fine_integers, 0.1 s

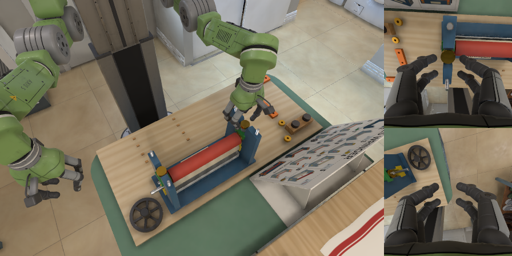R 516 -357 263, 0 1 -100, -20 -98 0, 33, tips 18 -25 147, 18 24 146, -18 24 147, -18 -24 146. L 555 163 201, 0 0 -100, 2 -100 0, 43, tips 19 29 147, 18 -29 147, -18 -29 146, -18 29 146. Base. Camera 851 -181 800, -48 26 -83, 51 86 -3
51649,-35670,26325,-31209,3123,15,3261,1841,-2465,14677,1842,2396,14647,-1842,2442,14662,-1842,-2390,14645,55501,16265,20113,31410,356,-58,4265,1854,2934,14660,1842,-2932,14681,-1842,-2886,14647,-1842,2875,14642,0,0,0

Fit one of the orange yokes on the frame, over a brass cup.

51666,-35679,26316,-31208,3122,14,3245,1841,-2433,14702,1842,2428,14655,-1842,2474,14669,-1842,-2424,14654,55500,17358,22385,31296,2769,-74,4426,1854,2951,14658,1842,-3035,14680,-1842,-2993,14706,-1842,3009,14701,7,7,-1
